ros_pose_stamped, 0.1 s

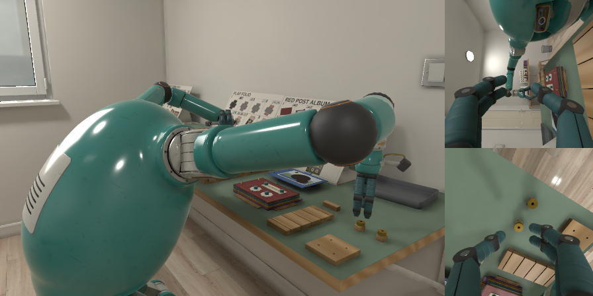R 423 -423 62, 1 1 -100, -88 -48 -1, 39, tips 0 -31 146, 12 25 147, -12 25 147. L 413 131 174, -55 -83 3, 6 -8 -100, 39, tips 0 29 146, 12 -28 146, -12 -28 147. Base. Camera -255 -822 378, 55 80 -24, 83 -56 0
right_pose: {position: {x: 0.4231, y: -0.4235, z: 0.0621}, orientation: {x: -0.861, y: 0.508, z: 0.000, w: 0.008}}
right_gripper: {position: 0.0388}
right_thumb: {thumb_x: 0.0000, thumb_y: -0.0311, thumb_z: 0.1461}
right_index: {index_x: 0.0115, index_y: 0.0247, index_z: 0.1470}
right_middle: {middle_x: -0.0115, middle_y: 0.0249, middle_z: 0.1468}
left_pose: {position: {x: 0.4133, y: 0.1312, z: 0.1743}, orientation: {x: -0.230, y: -0.657, z: 0.696, w: 0.176}}
left_gripper: {position: 0.0391}
left_thumb: {thumb_x: 0.0000, thumb_y: 0.0287, thumb_z: 0.1455}
left_index: {index_x: 0.0115, index_y: -0.0275, index_z: 0.1463}
left_middle: {middle_x: -0.0115, middle_y: -0.0276, middle_z: 0.1468}
base: {forward: 0.0000, left: 0.0000, turn_left: 0.000}

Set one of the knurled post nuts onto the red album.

right_pose: {position: {x: 0.4231, y: -0.4225, z: 0.0581}, orientation: {x: -0.861, y: 0.509, z: -0.003, w: 0.008}}
right_gripper: {position: 0.0238}
right_thumb: {thumb_x: 0.0000, thumb_y: -0.0201, thumb_z: 0.1421}
right_index: {index_x: 0.0115, index_y: 0.0157, index_z: 0.1440}
right_middle: {middle_x: -0.0115, middle_y: 0.0149, middle_z: 0.1438}
left_pose: {position: {x: 0.4131, y: 0.1313, z: 0.1744}, orientation: {x: -0.229, y: -0.656, z: 0.697, w: 0.177}}
left_gripper: {position: 0.0389}
left_thumb: {thumb_x: 0.0000, thumb_y: 0.0291, thumb_z: 0.1455}
left_index: {index_x: 0.0115, index_y: -0.0276, index_z: 0.1462}
left_middle: {middle_x: -0.0115, middle_y: -0.0277, middle_z: 0.1468}
base: {forward: -0.0001, left: 0.0000, turn_left: 0.000}
